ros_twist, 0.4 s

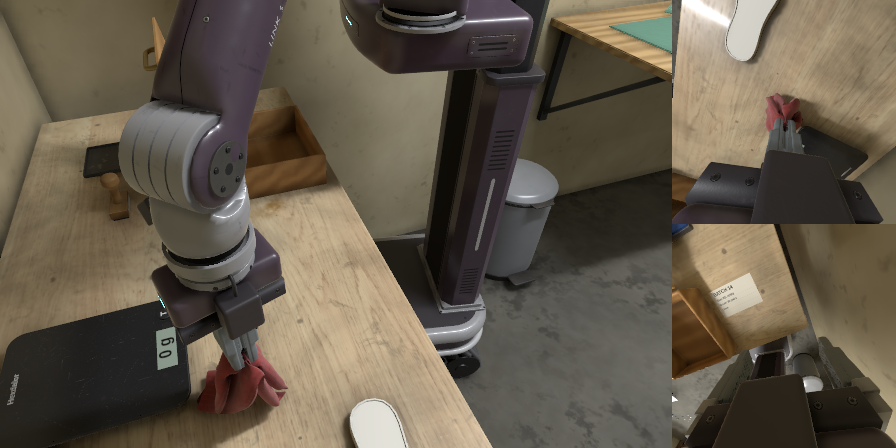R 329 -197 208, 0 0 -100, 0 -100 0, 94. L 330 613 129, 0 -1 -100, 87 49 -1, 4. Base. Camera 256 887 519, -7 -75 -66, -99 11 -2

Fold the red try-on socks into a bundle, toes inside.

right_twist: {linear: {x: 0.000, y: 0.000, z: 0.000}, angular: {x: 0.00, y: 0.00, z: 0.00}}
right_gripper: {position: 0.094}
left_twist: {linear: {x: -0.025, y: -0.013, z: -0.047}, angular: {x: 0.00, y: 0.00, z: 0.00}}
left_gripper: {position: 0.000}
cmd_vel: {linear: {x: 0.000, y: 0.000}, angular: {z: 0.000}}
